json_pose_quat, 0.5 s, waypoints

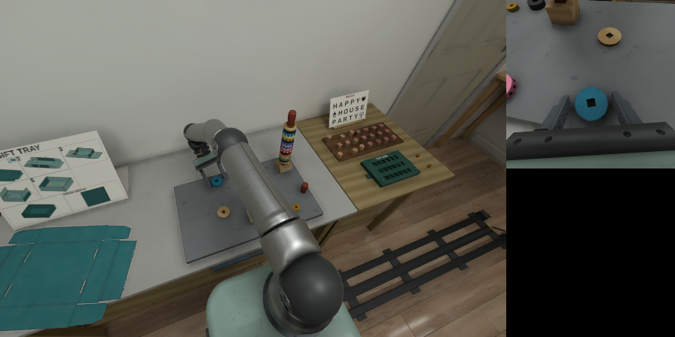R 568 98 42, -67 -19 -72, -27 96 0, 65. Base. Head -19 52. Camera 3 125 818, 58 -20 -79, -33 -94 0
{"arm": {"position": [0.568, 0.098, 0.042], "rotation": [0.371, 0.123, -0.919, 0.052], "gripper": 0.065}, "base": [0.000, 0.000, 0.000], "head": [-0.336, 0.909]}

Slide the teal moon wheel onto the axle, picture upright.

{"arm": {"position": [0.568, 0.098, 0.041], "rotation": [0.371, 0.128, -0.918, 0.053], "gripper": 0.041}, "head": [-0.339, 0.908]}
